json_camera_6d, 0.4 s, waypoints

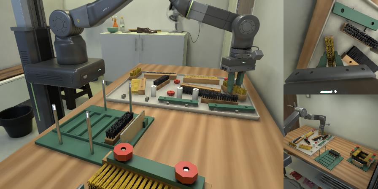R 350 -23 743, 1 93 38, -97 10 -21, 23. Base. Camera 301, -1 -92 -38
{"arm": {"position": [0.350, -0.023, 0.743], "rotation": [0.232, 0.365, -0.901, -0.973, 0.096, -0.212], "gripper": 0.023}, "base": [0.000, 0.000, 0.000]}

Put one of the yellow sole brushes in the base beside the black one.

{"arm": {"position": [0.323, -0.064, 0.710], "rotation": [0.232, 0.365, -0.901, -0.973, 0.096, -0.212], "gripper": 0.015}, "base": [0.000, 0.001, 0.001]}
